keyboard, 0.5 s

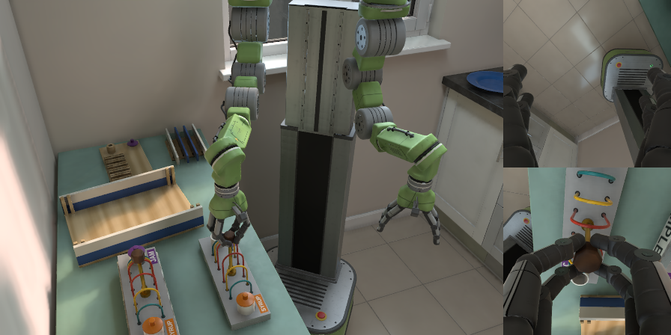R -68 816 912, 0 100 1, -87 1 -50, 5, tips 19 -9 146, 18 11 145, -18 13 146, -18 -11 146. L 423 847 969, 0 100 0, -93 0 36, 126, tips 18 74 147, 18 -74 147, -18 -74 147, -18 74 147. Base. Camera 974, -1 55 84, 100 1 0

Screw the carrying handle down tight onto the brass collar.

R> f8 e55 x5 thumb 1 3 -1 index 0 -5 -2 middle 0 -5 -2 ring 0 4 -2
